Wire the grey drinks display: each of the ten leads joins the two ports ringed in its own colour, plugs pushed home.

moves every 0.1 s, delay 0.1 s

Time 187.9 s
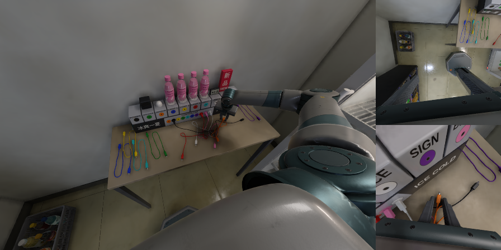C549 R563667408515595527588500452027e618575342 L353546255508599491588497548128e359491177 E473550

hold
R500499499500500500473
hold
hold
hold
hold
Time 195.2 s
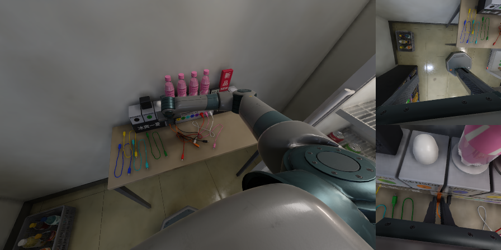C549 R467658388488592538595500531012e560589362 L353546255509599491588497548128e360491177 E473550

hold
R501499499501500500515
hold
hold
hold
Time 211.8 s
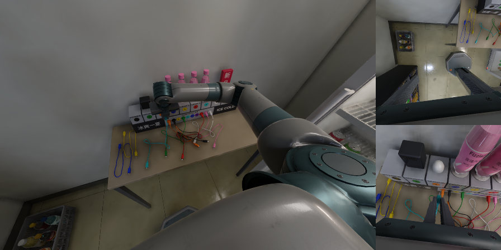C549 R468633379487591539595501531012e558581365 L353546255509599491588497548128e360491177 E473550

R568517525500500499500e568497486
R565523526e564495484
R560529526
R547539525
R532544523
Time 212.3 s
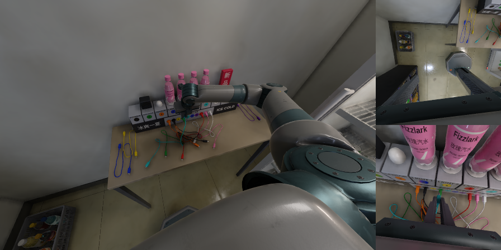C549 R494642390487591539595500531012e585580359 L353546255509599491588497548128e359491177 E473550

R518541518
R509533512
R504520506
R502511502
hold
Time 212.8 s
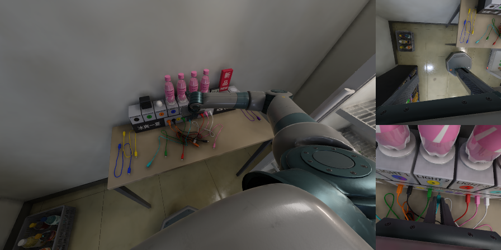C549 R500656396488591539595500531012e592585355 L353546255509599491588497548128e359491177 E473550

hold
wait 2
R500499501
R500499503
R499499504
R499499505
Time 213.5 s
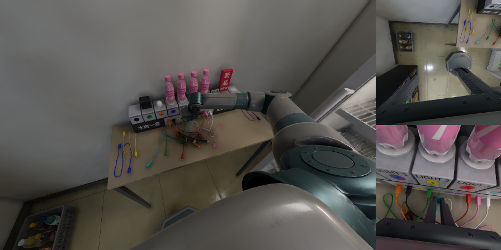C549 R500657397488591539595500531012e592585355 L353546255509599491588497548128e359491177 E473550

R498499507
R498499509
R497499511
R497499513
R497499513501500501500
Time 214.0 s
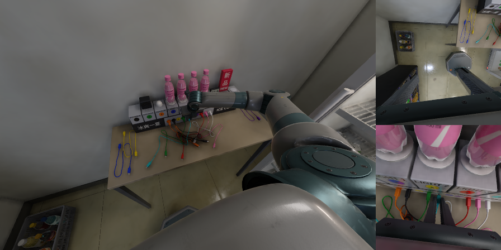C549 R499657400488592538595500531012e590585356 L353546255509599491588497548128e359491178 E473550

R497499512
hold
hold
hold
hold
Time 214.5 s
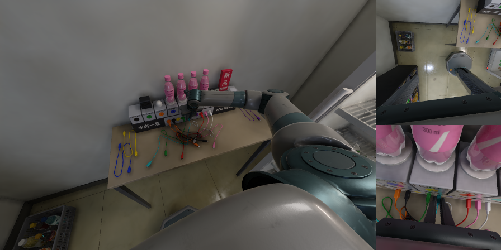C549 R498657401488592537595500532012e589585357 L353546256509599491588497548128e359491179 E473550

hold
R500499504
R501499499
R501499498
hold
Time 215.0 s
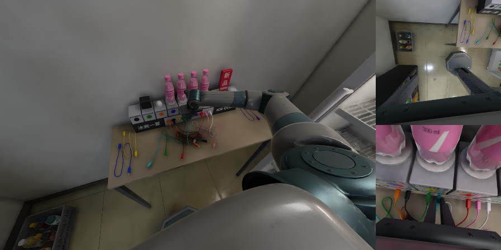C549 R499657401488592537595500531012e589585357 L353546256509599491588497548128e359491179 E473550

hold
hold
hold
hold
R501499499500500500515
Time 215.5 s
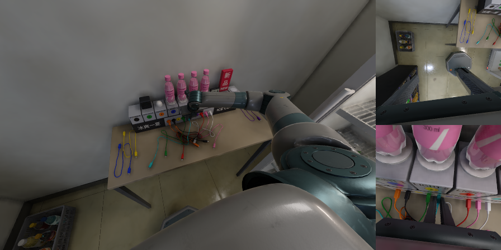C549 R499657400487591539595500531012e590586355 L353546255508599491588497548128e359491177 E473550

hold
hold
hold
R501494496
R502485491e503491502
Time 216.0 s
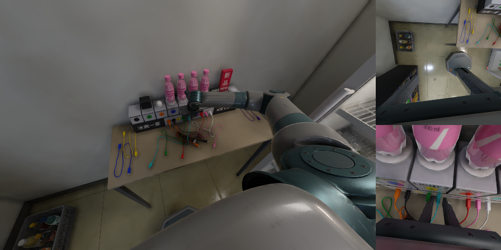C549 R499657400487591539595500531027e590586356 L353546255509599491588497548128e359491177 E473550

R493477484
R477473476500501500500
R457476472500502500500
R442483472
R434490475500502500500e433509516
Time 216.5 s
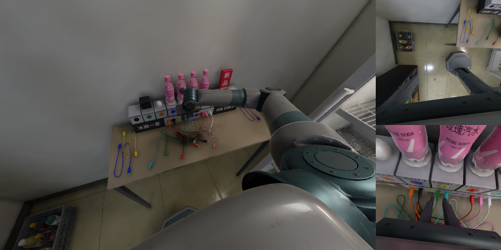C549 R490649392487591539595500530027e586584358 L353546255508599491588497548128e359491177 E473550

R432495477500502500500
R432497478500503500500
R432497478
R431497478500503500500
R431497478e425505497
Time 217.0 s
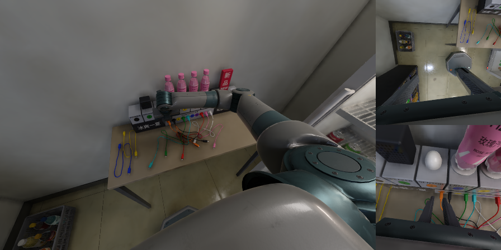C549 R462647383489591539596500527027e558588362 L353546255508599491588497548128e360491177 E473550

R431497478500502500500e426502493
R432497478500502501500e427500490
R432497478501502501500e427500485
R432497478501502501500e428499481
R431498478501502501500e428497477
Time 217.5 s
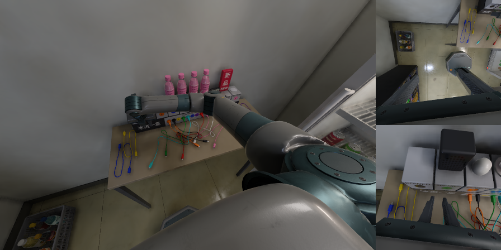C549 R434646374491592539597500524027e528589359 L353546255509599491588497548128e360491177 E473550

R431499480500502501500e428495473
R431503484500502501500e430494469
R432508490500502501500e429493464
R439515500
R452521510501501501500
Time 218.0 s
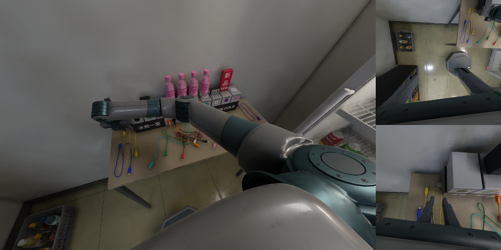C549 R408647368492592539598500521027e498587348 L354546255508599491588497548128e360491177 E473550

R467522516501501501500
R480519517
R490514513
R496508508
R500504504
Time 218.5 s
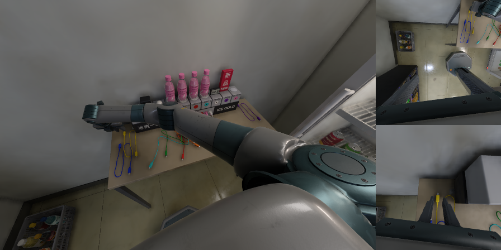C549 R393656373493591540598500519027e483587337 L354546255509599491588497548128e361491178 E473550

hold
hold
R501499500
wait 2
R501504500500498500500
R501511500500497500500
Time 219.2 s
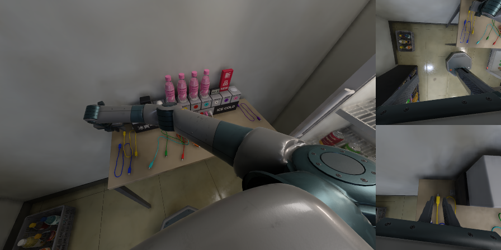C549 R392657373492591540598500519027e483587336 L354546255509599491588497548128e360491177 E473550

R501519500500496500500
R501523500500496500500
R501521499
R501516499
R502510499
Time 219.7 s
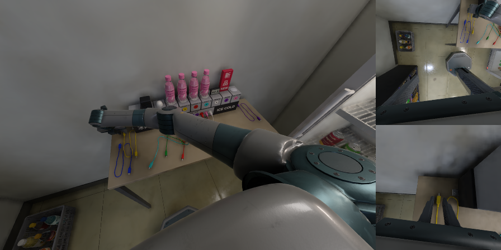C549 R392665373491591539597500524027e482590334 L354546255509599491588497548128e360491177 E473550

hold
hold
hold
R502499500500500500473
hold
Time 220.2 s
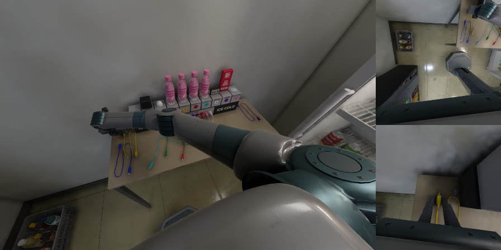C549 R392667374490591540597500524026e482592333 L354546255509599491588497548128e360491177 E473550

R501499499
hold
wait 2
R504488496
R506475492e507491511
R508456488e511484518
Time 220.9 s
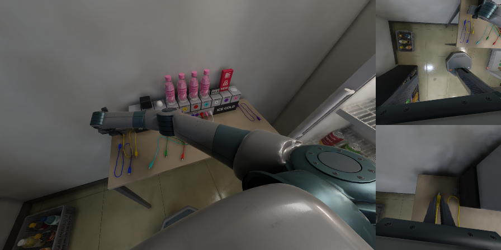C549 R392666373491591540597500524012e482592334 L354546255509599491588497548128e360491178 E473550

R511442483e512478521
R513434480e512475521
R515430479e511473520
R523432481e514475521
R533436486e522478524
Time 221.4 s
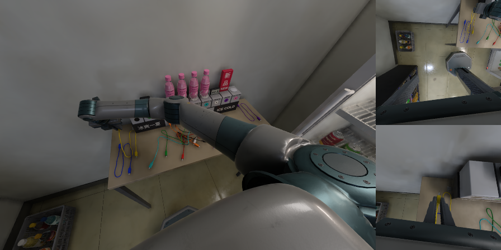C549 R396645367490591540597500525012e488584343 L354546255509599491588497548128e360491177 E473550

R547450494500499500500e535486528
R560466502e548493531
R568484510499499500500
R572498515499499499500
R572508519499499499500
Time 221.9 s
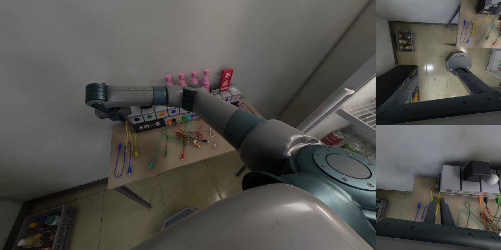C549 R414626365489591540597501526012e505579355 L354546255509599491588497548128e360491178 E473550

R572512520500498499500
R572514520e571511515
R572514520e572507512
R572514520499499500500e573505508
R571514520499498500500e574504504
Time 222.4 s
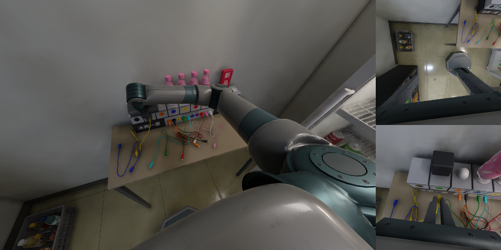C549 R446631374488591540596500528012e533584363 L354546255509599491588497548128e360491177 E473550

R571515521e574503500
R569518521500498499500e572503496
R566523522e569504492
R561531522e563506488
R547540522500499500500e548509487
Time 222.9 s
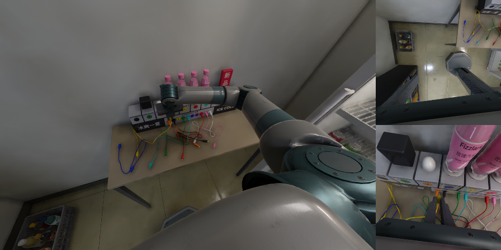C549 R473639383488591539595500530012e564585363 L353546255509599491588497548128e360491177 E473550

R533546520
R518541517
R510532512
R504520506
R502511503
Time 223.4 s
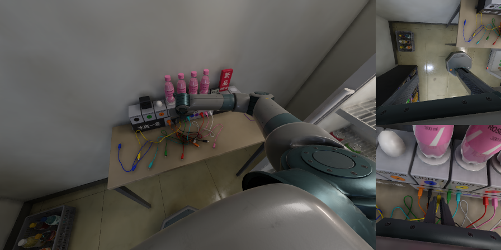C549 R484654390487592538595500531012e577590358 L353546255509599491588497548128e359491177 E473550

hold
hold
hold
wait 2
R500499500
R500499502
